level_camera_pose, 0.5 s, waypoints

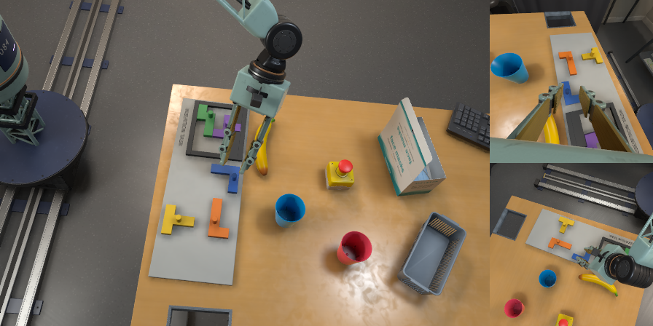R 51 965 517, -24 83 -51, -91 -2 41, 44. Camera 1057, 7 88 46, 100 -8 0
R513741379476583449409498541044

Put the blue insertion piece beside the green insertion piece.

R514743377476582449409500542044
